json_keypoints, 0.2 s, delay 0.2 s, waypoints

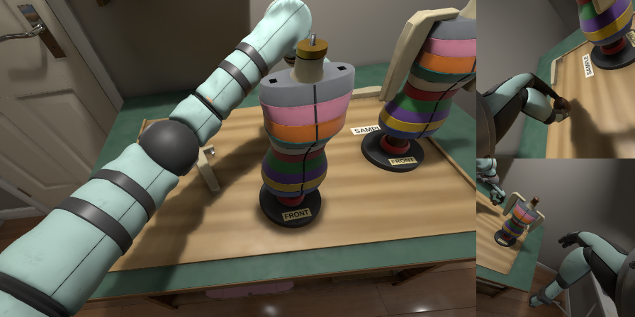R 422 -373 407, 17 2 -98, 98 8 17, 81, tips 13 -20 98, 18 98 99, 3 99 100. L 734 17 123, 0 0 -100, -80 60 0, 13, tips 13 -21 104, 12 -56 105, 5 -37 56. Base. Head 18 31. Camera 246 26 441, 60 27 -75, 29 -95 -10
{"right": {"points": [401.3, -375.6, 524.8, 372.8, -377.7, 397.8, 471.5, -369.2, 415.4], "thumb": [12.8, -19.9, 98.3], "index": [17.9, 98.4, 98.8], "middle": [2.9, 98.8, 100.0]}, "left": {"points": [734.3, 16.9, 243.1, 721.1, 26.6, 123.1, 747.2, 7.0, 123.1], "thumb": [12.8, -21.2, 104.3], "index": [12.4, -56.4, 105.2], "middle": [5.1, -36.5, 55.6]}, "base": [0.0, 0.0, 0.000], "head": [0.316, 0.549]}

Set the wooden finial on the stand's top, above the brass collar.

{"right": {"points": [401.3, -375.3, 525.1, 372.5, -377.4, 398.2, 471.3, -368.9, 415.5], "thumb": [12.8, -20.0, 98.3], "index": [17.9, 98.6, 98.5], "middle": [3.0, 97.9, 100.7]}, "left": {"points": [689.1, 51.6, 338.5, 681.4, 57.7, 218.5, 697.2, 45.5, 218.5], "thumb": [13.8, -31.9, 102.0], "index": [14.7, -46.3, 102.8], "middle": [5.1, -37.0, 53.2]}, "base": [0.0, 0.6, -0.001], "head": [0.314, 0.549]}
